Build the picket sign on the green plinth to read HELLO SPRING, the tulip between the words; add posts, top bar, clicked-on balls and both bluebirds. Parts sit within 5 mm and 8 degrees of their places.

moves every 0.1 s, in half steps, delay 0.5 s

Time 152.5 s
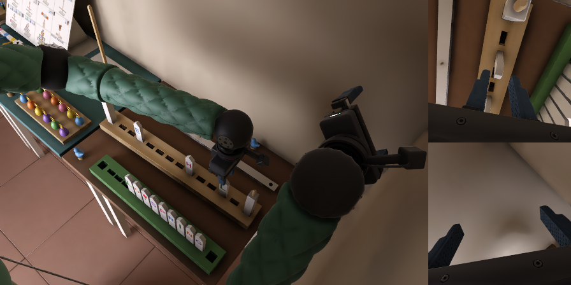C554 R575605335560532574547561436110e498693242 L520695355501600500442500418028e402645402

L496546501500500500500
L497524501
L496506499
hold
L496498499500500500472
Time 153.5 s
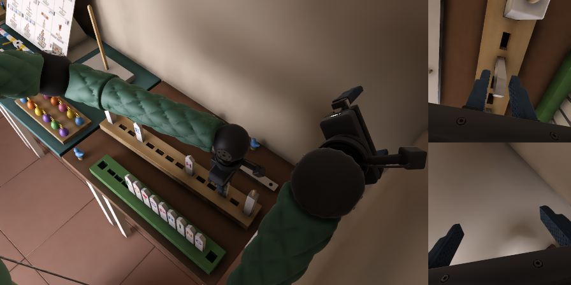C554 R575605335560532574547561436110e498693242 L519708355500600500442500418028e401648400

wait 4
L497496501
hold
L496496501
hold
hold
L498468499
L493440495
L471428481
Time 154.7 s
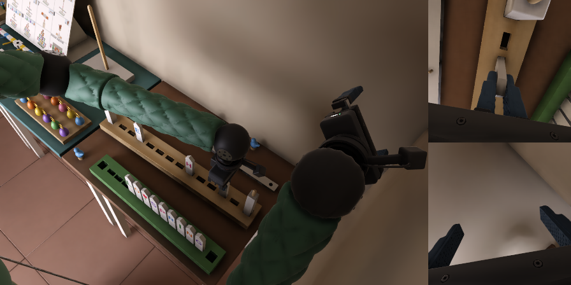C554 R575606335560532574547561436110e498693242 L519708355500600500442500418011e402648400

L443440469
L416460481498502499500
L400482501
L395496523500502500500
L398498537
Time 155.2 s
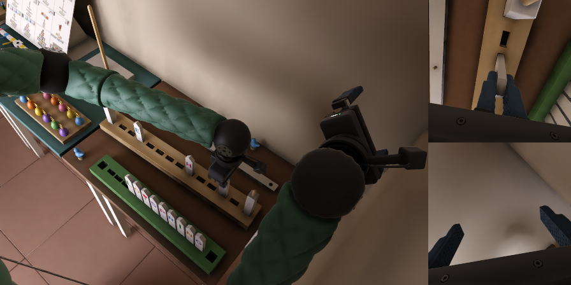C554 R575606335560532574547561436110e498693242 L518700355500600500442500418011e401646402

L403500542499502502500
L400500543499504502500e400476531
L401498542
L403498540500502500500
L398500537
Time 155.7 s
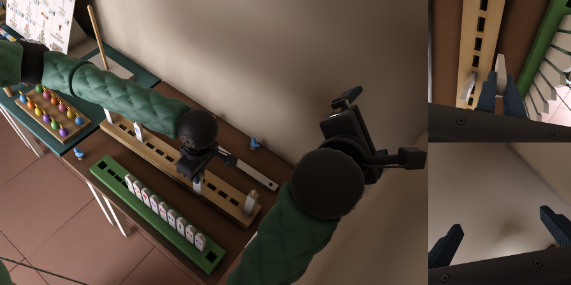C554 R575605335560532574547561436110e498693242 L497693353501600500441501419011e384645408

L398502526500502500500
L399510503
L412514480500502500500
L432520464
L461520459499502502500
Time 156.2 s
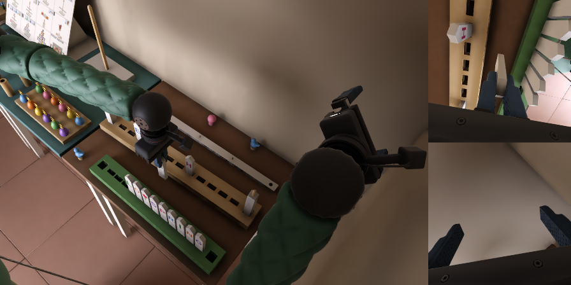C554 R575605335560532574547561436110e498693242 L469694366501600500439500420011e350638416

L485512471
hold
L501498496
hold
hold
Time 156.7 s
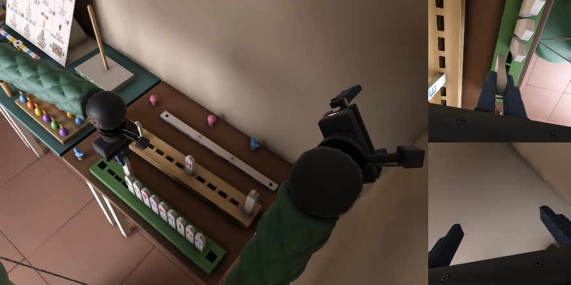C554 R574605335560532574547561436110e498693242 L447697364501600500438501421011e332636414

hold
hold
L501498496
hold
hold
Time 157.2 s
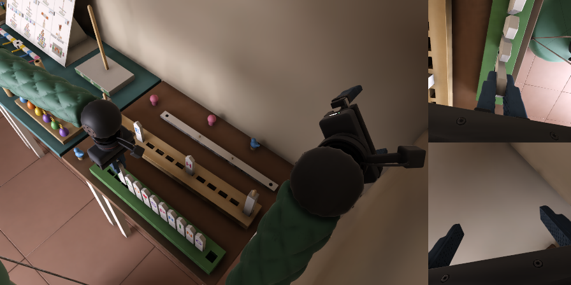C554 R575605336560532574547561436110e498693242 L445699361500600500438500422011e331638413

hold
L499518496
L499536496502500501500
L501540498
L501536498500500500517
L501520498
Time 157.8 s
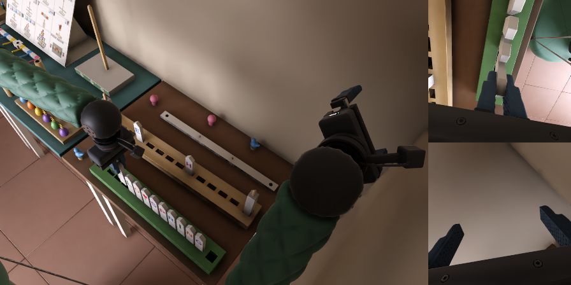C554 R575605335560532574547561436110e498693242 L445699361500600500438500422011e331638413

L499504497
hold
hold
L501498498
hold
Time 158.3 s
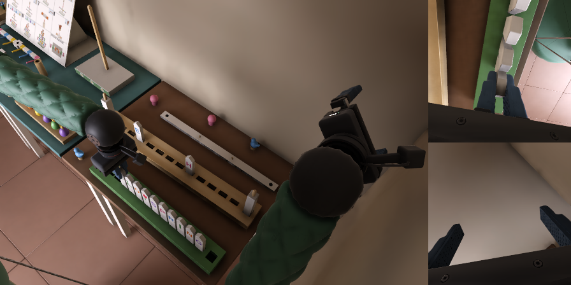C554 R575605335560532574547561436110e498693242 L445708361500600500438500422011e331641411

hold
hold
L499462497e508484513
L499428504e507470522
L503422529
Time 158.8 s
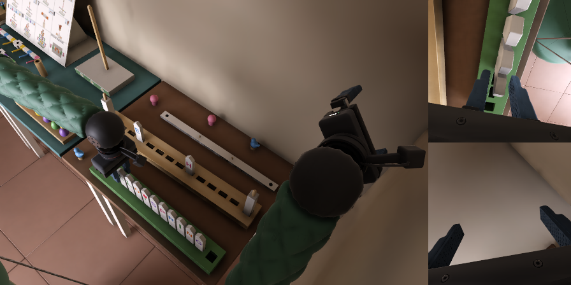C554 R575605335560532574547561436110e498693242 L445708361500600500438500422028e331641411

L507436553500498500500
L508458573500496500500
L511474589500496500500
L511492591500496500500
L511504591
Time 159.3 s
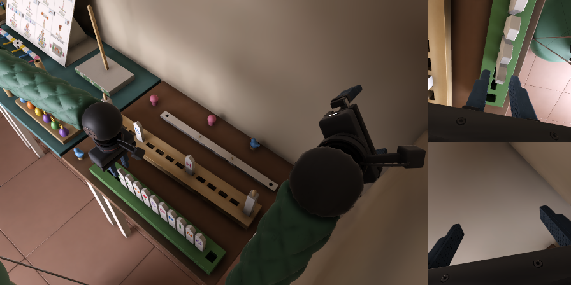C554 R575605335560532574547561436110e498693242 L445699362500600500438500422028e331638413

L511510591500496500500
L511514582
L510514569
L507512551502498501500
L503504527
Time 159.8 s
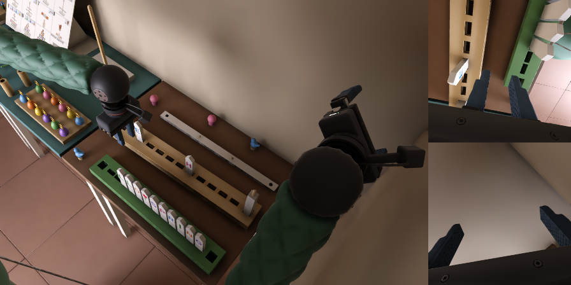C554 R575605336560532574547561436110e498693242 L448692387500600500440500420028e327627418

hold
hold
hold
L501526496501500498500
L503552497e511518493
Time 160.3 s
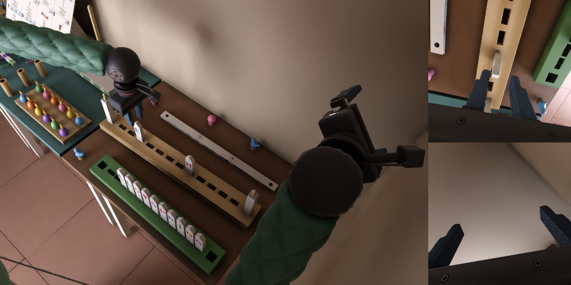C554 R575605336560532574547561436110e498693242 L451696403500600499442499418028e326626419

L501558498
L501546498
L499526496
L501504496
hold
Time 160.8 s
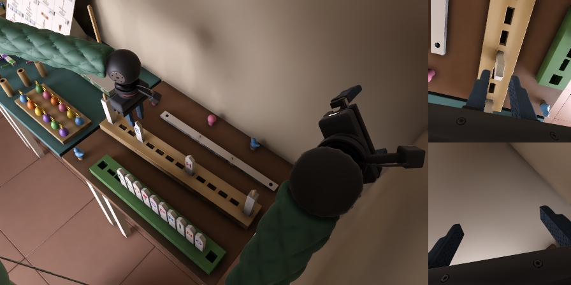C554 R575605335560532574547561436110e498693242 L451700403500600500442500418028e326626419

L499498496500500500472
L499498497
hold
L501496498
hold
hold
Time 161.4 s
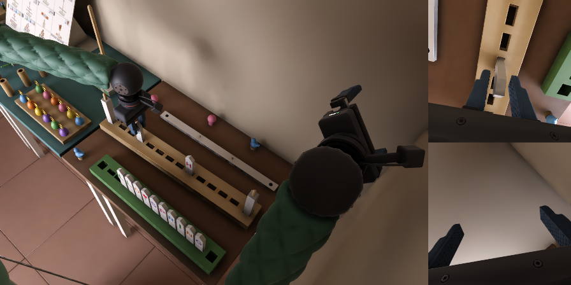C554 R575605335560532574547561436110e498693242 L451708403501600500442500418028e327630417

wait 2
L501468498
L496438492
L482428466
L468436434500502500500
L470462409499504502500
